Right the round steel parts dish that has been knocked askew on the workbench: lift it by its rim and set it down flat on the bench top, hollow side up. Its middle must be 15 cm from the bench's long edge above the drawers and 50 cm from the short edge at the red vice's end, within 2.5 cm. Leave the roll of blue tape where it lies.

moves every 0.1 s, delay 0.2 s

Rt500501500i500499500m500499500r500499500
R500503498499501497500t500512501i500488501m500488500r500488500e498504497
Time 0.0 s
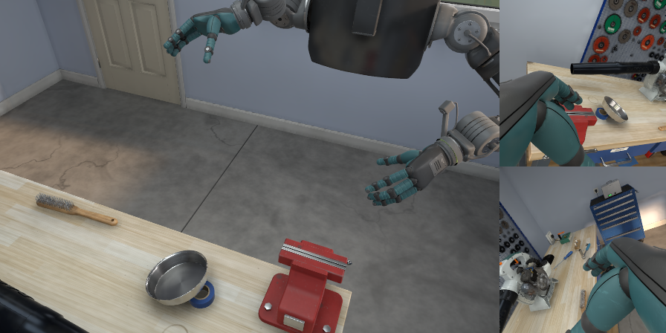C540 R466586464451554431419500558096t515488623i521606624m504606625r487607622e460545552 L572635410425558531542505591096t515512623i521394624m504394625r487393622e695634460

R501507496496503493500t500511501i500487501e494511493
R501512492492507487500t500515501i500487501m500488500r500489500e492513490
R500518487487511481500t500513500i500488500m500488500r500489500
R500523483483515476500t500513500i500488500m500488500r500488500
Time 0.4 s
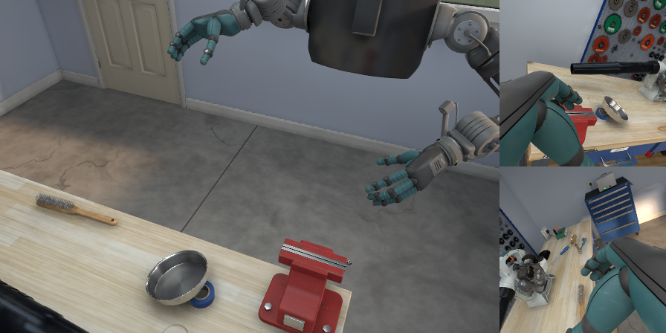C540 R466588463452554431420505560084t515497624i521595625m504597625r488597622e458547551 L572635410425558531542505591096t515512623i521394624m504394625r487393622e695634460

R500525481481517473500t500512500i500490500m500488500r500488500
R500526480480519472500t500512500i500489500m500488500r500488500
R499527480479520472500t500510500i500490500m500488500r500488500e494514495
R499528479479522471500t500507500i500494500m500495500r500495500e494515497
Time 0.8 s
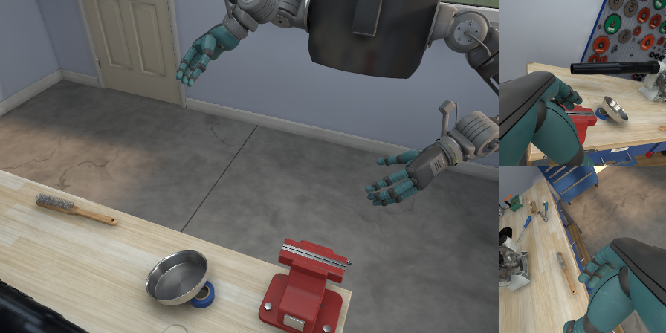C540 R466598455456553428447549569053t515513624i521580626m504582625r488582622e455553545 L572635410425558531542505591096t515512623i521394624m504394625r487393622e695634460

R499529479479523469500t500502500i500496500m500496500r500495500e493518499
R500532478480525468500t500499500m500499500e493519498
R501534477481527466500t501510498i500492499m500495499e493520499
R502536476482528465500t500502500i500499500m500499500e493522500
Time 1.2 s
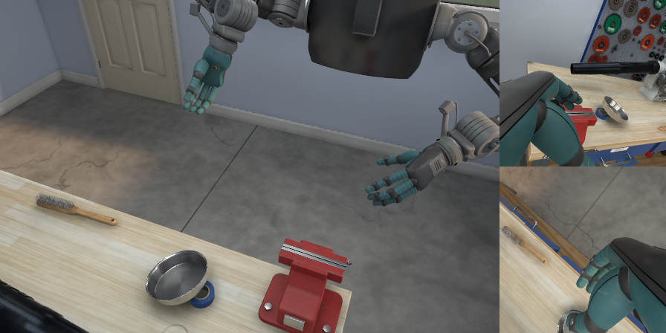C540 R466610445454551427500582558036t515521625i521572626m504573625r488573622e453560543 L572635410425558531542505591096t515512623i521394624m504394625r487393622e695634460

R503536476483528464500i500501500e493523501
R504535477485527464500t499496501e494522501
R504534477486526465500e495521501
R504533478487526466500t500499500
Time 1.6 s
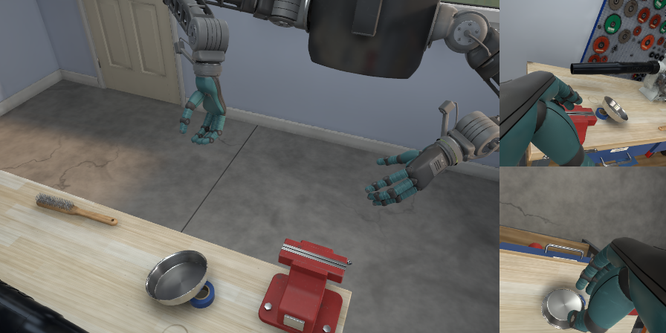C540 R467625435453558433561576524032t515524624i521570626m504571625r488572622e450568542 L572635410425558531542505591096t515512623i521394624m504394625r487393622e695634460

R505531479488525467500
R505529480489523468500
R504528480490523469500
R503527481490523470500
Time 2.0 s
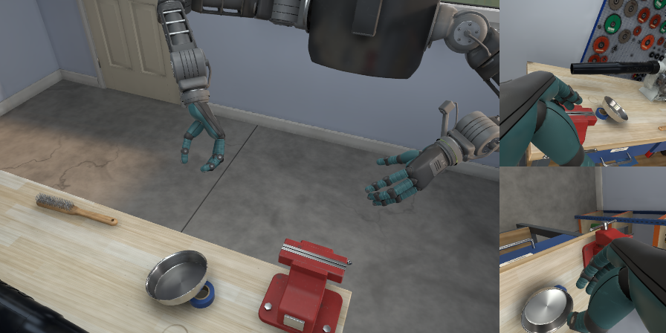C540 R469639426461569439591537483034t515523624i521571626m504571625r488572622e448577542 L572635410425558531542505591096t515512623i521394624m504394625r487393622e695634460

R502526481490523472500
R500525482490523473500
R499525483490523473500
R499525485491523474500
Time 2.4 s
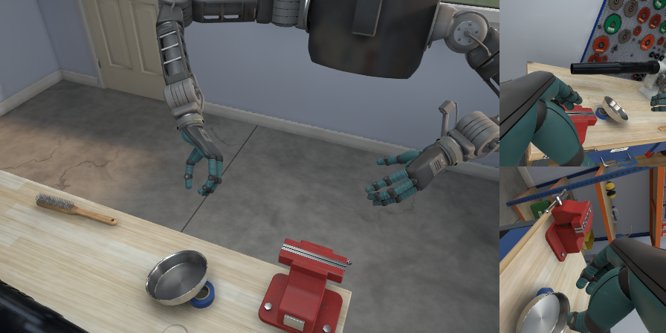C540 R470651417472576441585492449034t515523624i521571626m504571625r488572622e448586540 L572635410425558531542505591096t515512623i521394624m504394625r487393622e695634460

R498525486491524475500e503516486
R497524486491524475500e503520489
R497525488491525475500e504524489
R498524490490525475500e506527487
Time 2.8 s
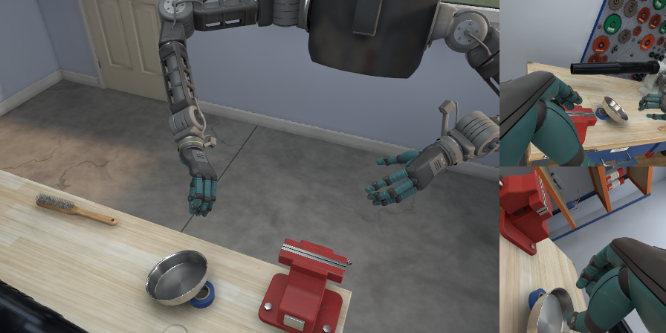C540 R469661411481578440552456427034t515523624i521571626m504571625r488572622e448593536 L572635410425558531542506591096t515512623i521394624m504394625r487393622e695634460

R498521490489525475500e508528486
R500520491488524475500e509528487
R501517493488523476500e510528487
R501513495488520478500e510525489
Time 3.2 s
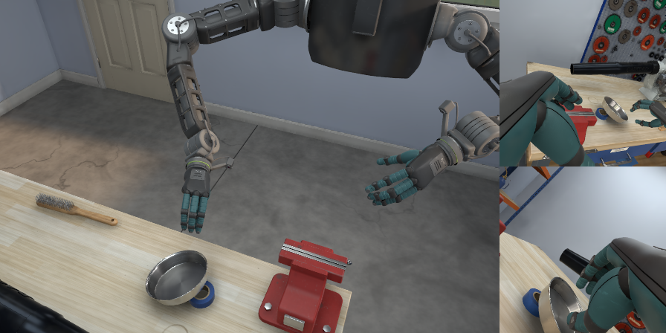C540 R468671406488575435502434425034t515523624i521571626m504571625r488572622e451604531 L572635410425558531542505591096t515512623i521394624m504394625r487393622e695634460

R501508496489517481500
R501504497491513486500
R501503498493509491500
R501501499496504495500
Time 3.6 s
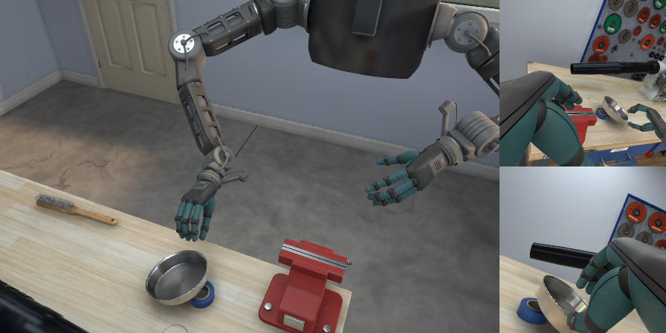C540 R469676403491567426461429441034t515523624i521571626m504571625r488572622e455614526 L572635410425558531542505591096t515512623i521394624m504394625r487393622e695634460

hold
R500500500
R500501500500500500500
hold
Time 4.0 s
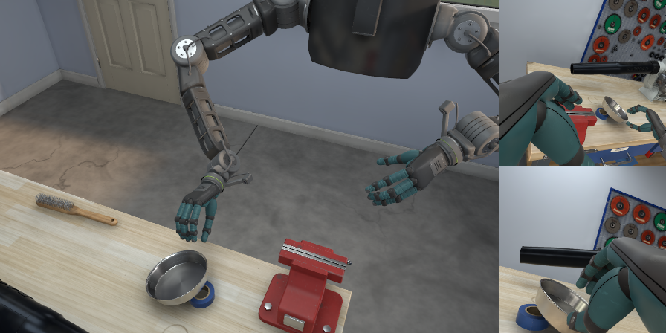C540 R469676403491564423453429447034t515523624i521571626m504571625r488572622e457618525 L572635410425558531542505591096t515512623i521394624m504394625r487393622e695634460

R500502500
R499505499
R499510496
R499514493
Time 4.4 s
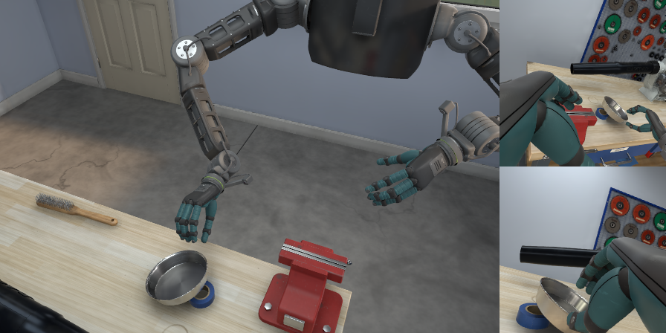C540 R469677403491564423453429447034t515523624i521571626m504571625r488572622e457618525 L572635410425558531542505591096t515512623i521394624m504394625r487393622e695634460

R500515491500501500500
R500515490t500501500i500498500m500499500r500498500e509507487
R500513491t500505499i500497499r500496500
R499510492t501515497i500491498m500495499r500494500
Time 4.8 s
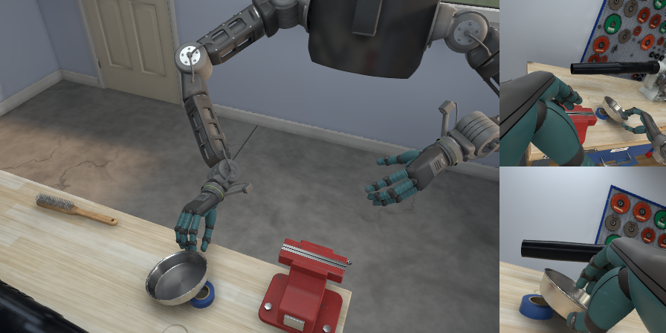C540 R469683400490564423453429447034t515523624i521571626m504571625r488572622e459621522 L572635410425558531542505591096t515512623i521394624m504394625r487393622e695634460

R500508495t500505500i500495500m500495500r500495500
R501505497m500495500r500494500
Rt499499501i500499501m500496500
R500501500t500502501i500497500m500495500
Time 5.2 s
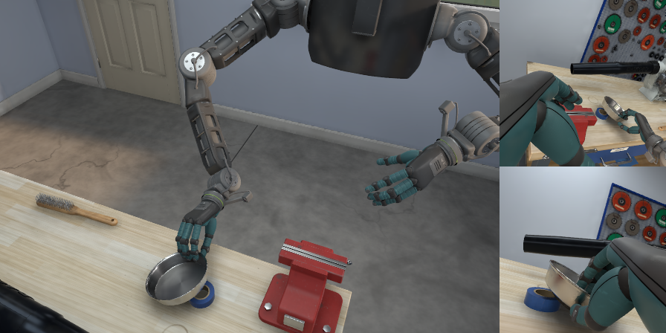C540 R469687397490564423453429448019t515532623i521564625m504567625r488566622e463624518 L572635410425558531542505591096t515512623i521394624m504394625r487393622e695634460

Rt501506498i500496499m500498499
Rt502518494i500489497m500495498
Rt500506498i500497499m500498499r500497500
Rt501510497i500494498m500497499r500495500
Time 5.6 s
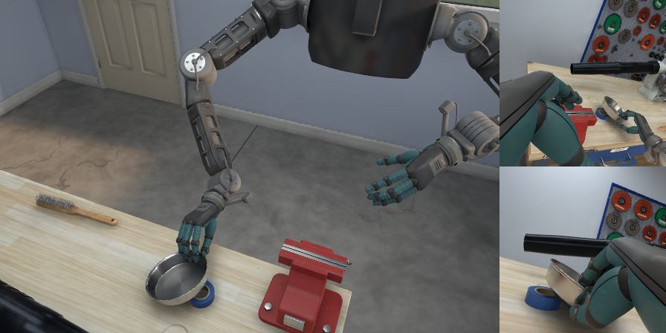C540 R469688397490564423453429447013t515534623i521561625m504562625r488562622e463624517 L572635410425558531542505591096t515512623i521394624m504394625r487393622e695634460

Rt502516494i499489496m500495499
Rt503523489i499485494m500493498
Rt502520490
Rt502520490i499483493m500494498r501493497
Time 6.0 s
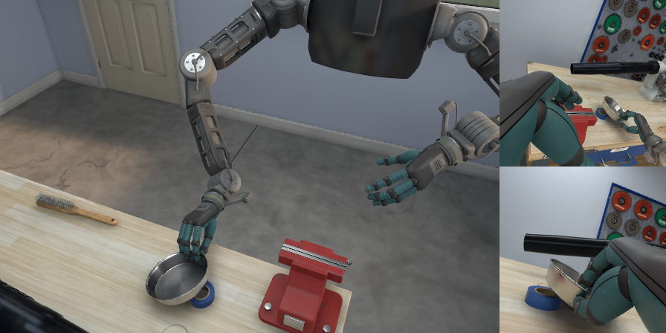C540 R469688397490564424452429447000t516543621i521558624m504558623r487558622e463624517 L572635410425558531542505591096t515512623i521394624m504394625r487393622e695634460

Ri499482493
R500498500499500500500m501493498
R500496500498501501500t502521490i500482493r500495498
R499492501497501502500t502522489
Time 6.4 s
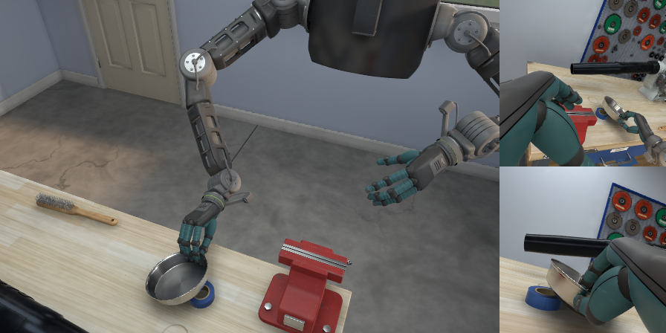C540 R469688397490564423453429447000t517544621i519557624m504556623r488557621e463624517 L572635410425558531542505591096t515512623i521394624m504394625r487393622e695634460

R499488501498501503500
R498486501500501506500
R498486500502501509500t501521490i501480491m500493497
R497486500504501510500
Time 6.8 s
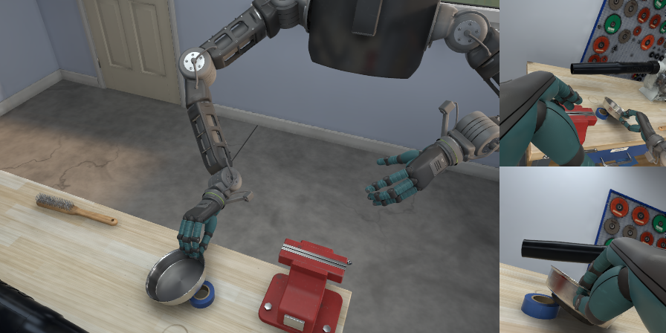C540 R468684397487561422455427450000t517544621i519558625m505556624r487555621e462624518 L572635410425558531542505591096t515512623i521394624m504394625r487393622e695634460

R496487501505500511500t499522489m500495497r500499500e494487500
R493490503505500511500t495523488i493484492r501496499
R491492504505500510500
R492495504505500508500t494524488i492483492r501494497
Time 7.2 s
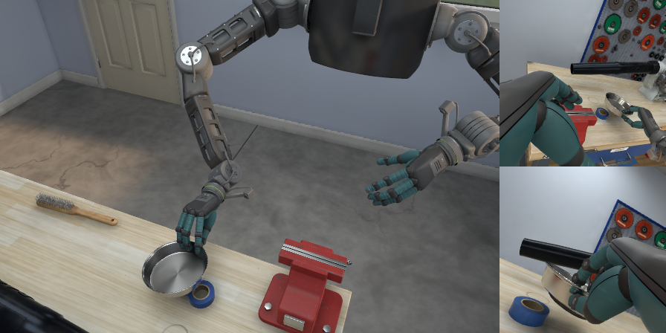C540 R467679398477564426466424445000t522542622i529556625m504554624r487557622e460620519 L572635410425558531542505591096t515512623i521394624m504394625r487393622e695634460

R493496503503500506500t495522489i495481491r500495498
R495497501501500504500
Rr500498499
hold
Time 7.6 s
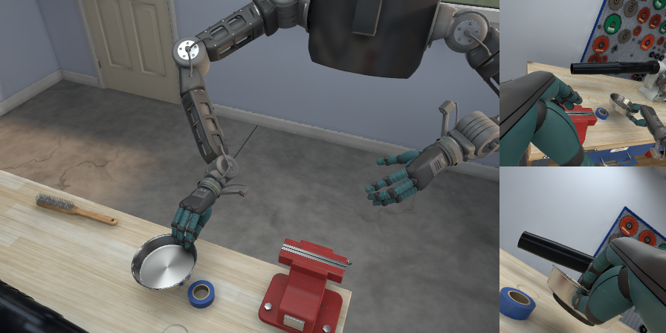C540 R463677399470566431473425440000t518544621i518557625m504555624r488554621e458616520 L572635410425558531542505591096t515512623i521394624m504394625r487393622e695634460

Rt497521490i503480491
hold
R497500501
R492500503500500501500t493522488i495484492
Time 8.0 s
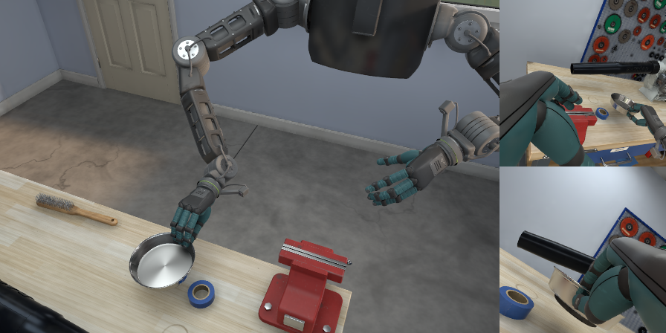C540 R463677399470566431474424440000t519544621i522557625m504555623r488555621e458616520 L572635410425558531542505591096t515512623i521394624m504394625r487393622e695634460

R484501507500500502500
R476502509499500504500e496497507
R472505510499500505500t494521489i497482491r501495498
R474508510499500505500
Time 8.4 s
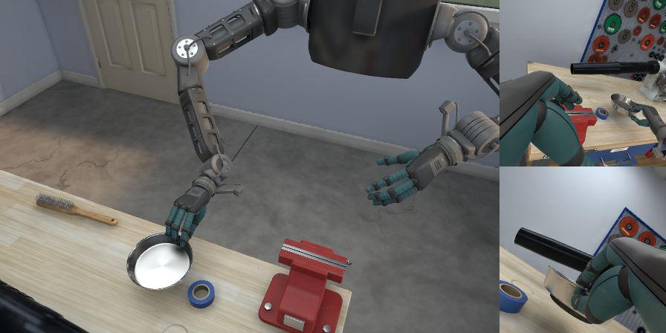C540 R458678401469565431475424439000t518544621i522557625m504555624r487557622e457616522 L572635410425558531542505591096t515512623i521394624m504394625r487393622e695634460

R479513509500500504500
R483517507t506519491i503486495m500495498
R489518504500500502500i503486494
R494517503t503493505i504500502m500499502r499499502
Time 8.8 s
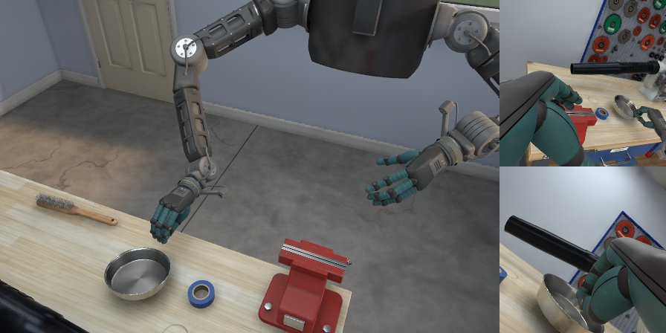C540 R447682405465563431480423440000t512548619i517555623m504554623r488552620e456616524 L572635410425558531542505591096t515512623i521394624m504394625r487393622e695634460

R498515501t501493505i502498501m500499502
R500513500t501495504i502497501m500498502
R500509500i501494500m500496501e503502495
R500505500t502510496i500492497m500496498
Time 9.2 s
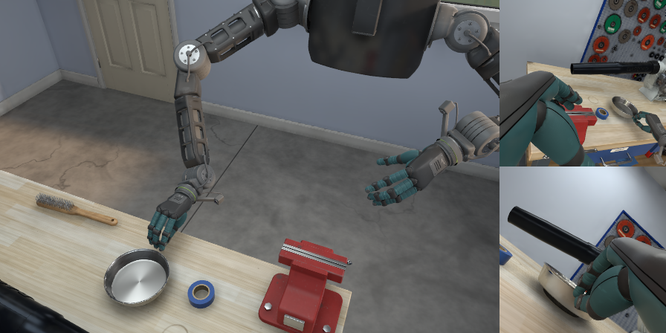C540 R445689406464562430481422440000t514543624i521555626m504554625r488551622e458620523 L572635410425558531542505591096t515512623i521394624m504394625r487393622e695634460

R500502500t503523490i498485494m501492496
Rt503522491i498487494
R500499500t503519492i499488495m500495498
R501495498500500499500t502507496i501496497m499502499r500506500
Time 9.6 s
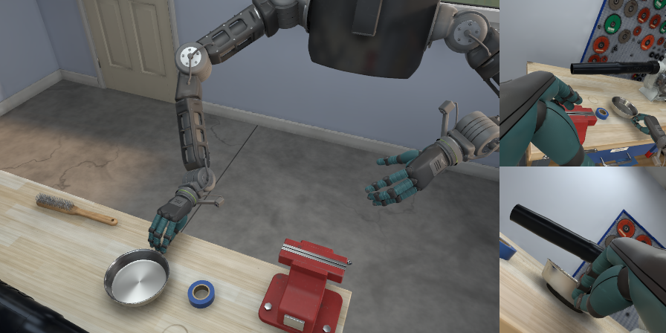C540 R445691406464562430481422440000t514546623i520553626m504551625r487551622e459621522 L572635410425558531542505591096t515512623i521394624m504394625r487393622e695634460

R502491497501501498500t501487500i501510500m499513500r500511500
R503485495502503496500t500475501i501519501m499517501r500520500
R503482493503504495500t500475502i501518501m500518501r500515500
R503483491503505494500t500484501i500511500r500510500
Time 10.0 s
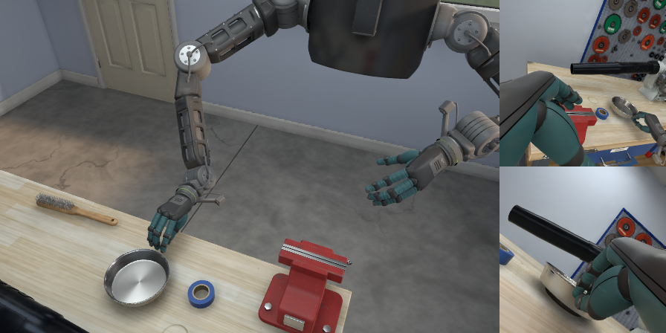C540 R446688405465564431479423440000t515542622i521557625m503558625r487558622e459620522 L572635410425558531542505591096t515512623i521394624m504394625r487393622e695634460

R503489489503505494500m501505500
R501501490502503495500
R498511491501502497500
R497515494t500501501i499499500
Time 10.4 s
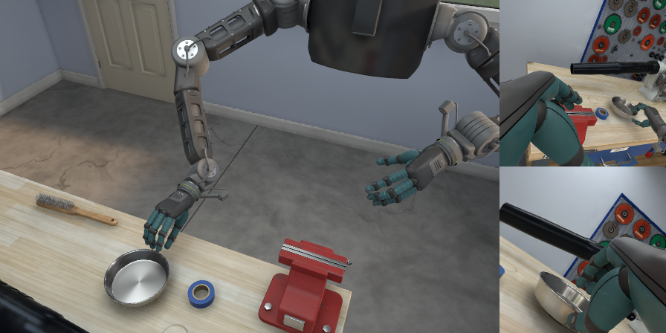C540 R447683401466569437468428438035t515522624i522572626m504572626r487571622e458617522 L572635410425558531542505591096t515512623i521394624m504394625r487393622e695634460

R498513494t500502501i499498500m500498500r500496500e507505490
R498510495t501510499i499494499m500497499
R497507496t500507500i500494500m500494500r500494500
R498506498t500506500i500494500m500495500r500494500
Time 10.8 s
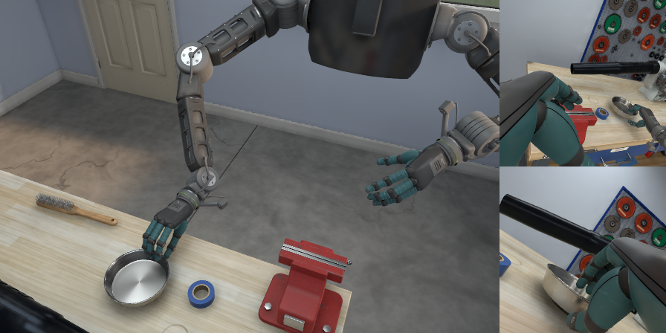C540 R446688398467570437466429438033t515522625i521571626m504571626r487570622e461620517 L572635410425558531542505591096t515512623i521394624m504394625r487393622e695634460

R499504499t500503500i500496500m500495500r500494500
Rt500503500i500495500m500495500
Rt501510497i500494498m500497499
Rt500501500i500499500m500499500
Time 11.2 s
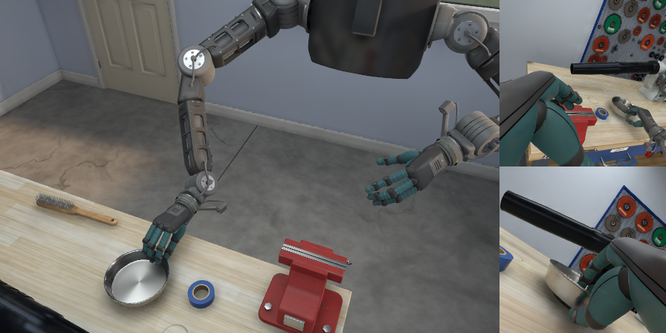C540 R445690397467570437466429438019t515530625i521564625m504565625r487563622e462621516 L572635410425558531542505591096t515512623i521394624m504394625r487393622e695634460

Rt501512497i500493498m500496499
Rt499500501i500498501m500496500r500494500
Rt499501501i500497501
Rt499499502i500503501m500496501r500494500
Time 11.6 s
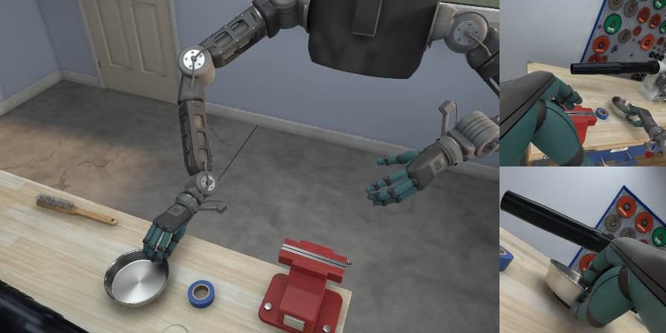C540 R445690397467570437466429438007t516538623i521559624m504561625r487561622e462621516 L572635410425558531542505591096t515512623i521394624m504394625r487393622e695634460

Rt500502501m500496501r500499499
Rt500504500m500495500
Rt500506500m500494500
Rt501508497i500494498m500498498r501498499
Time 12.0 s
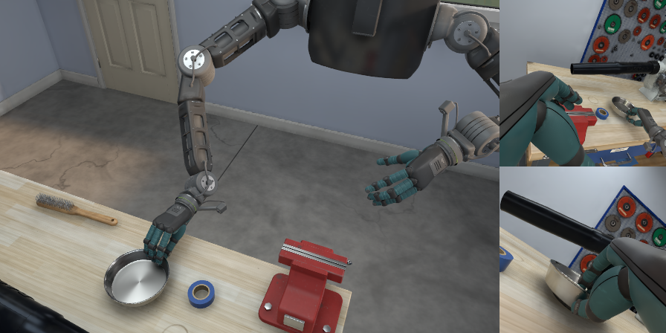C540 R445690397467570437466429438005t515538625i521560626m504556626r487557622e462621516 L572635410425558531542505591096t515512623i521394624m504394625r487393622e695634460

Rt502516493i500489496m500497497r501497499
Rt503523489i499485495m501494496r501496498
Rt502524488r500495498
Rt502522490m501493497
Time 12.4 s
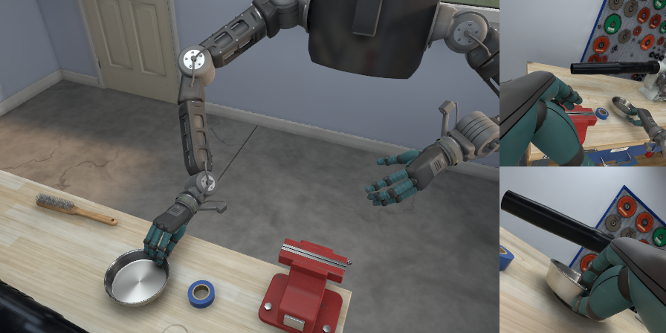C540 R445691398467570437466429438000t516542624i521558624m504554625r488558622e462621516 L572635410425558531542505591096t515512623i521394624m504394625r487393622e695634460

Rt502523489i500487494m500493496
Rt502526487i500484493m500492495r501495498
R499496500498500501500t503528485m500491495
R500492500497500502500
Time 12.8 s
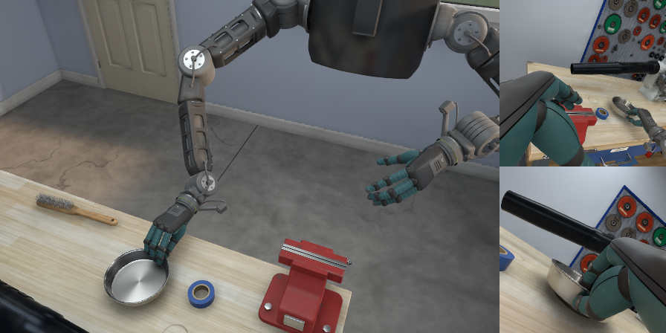C540 R445691397467571437466429438000t516543623i520557625m504553625r487557621e462621516 L572635410425558531542505591096t515512623i521394624m504394625r487393622e695634460

R500487501497500502500i500483493
R499483502497500502500t500519491i500487495m500494497r500497499
R498484504497500502500t500521490i499485494r500497499
R499489505t500524488i498483493m501493497
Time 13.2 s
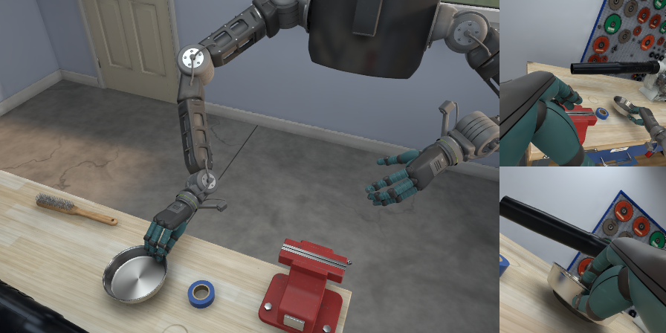C540 R446688398466568436467427440000t517543623i521558625m504553624r488556621e462621517 L572635410425558531542505591096t515512623i521394624m504394625r487393622e695634460

R500494504t500527486i499481492m501492496r500496498
R500497501499500501500r500496498
hold
Ri497482492
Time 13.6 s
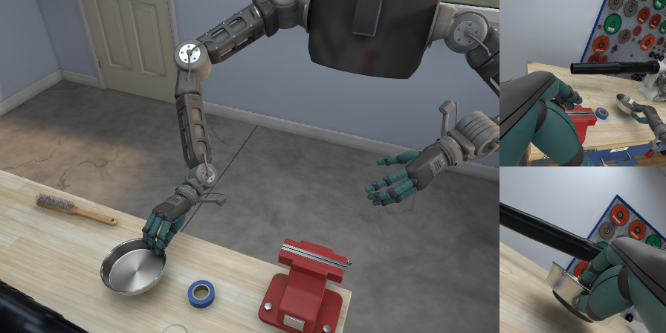C540 R445683400465566434469425442000t517543623i522558625m504553624r487556621e459619519 L572635410425558531542505591096t515512623i521394624m504394625r487393622e695634460

R500500501
R499500505499500501500
R498501510
R497505514499500502500e497498507
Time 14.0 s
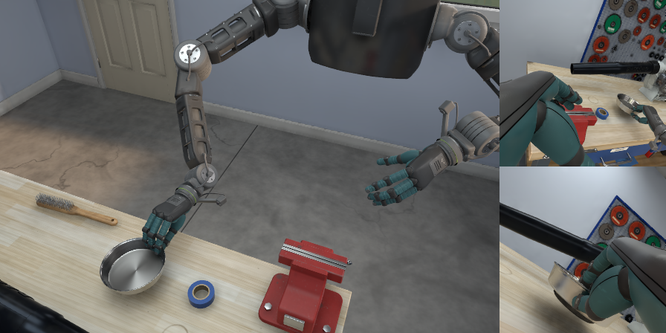C540 R445683400464566434469425442000t517543623i520558625m504552624r487555621e459619520 L572635410425558531542505591096t515512623i521394624m504394625r487393622e695634460

R497508515499500503500t499526486i501481491r501497499
R499511511
R500513506499500502500
R500512502
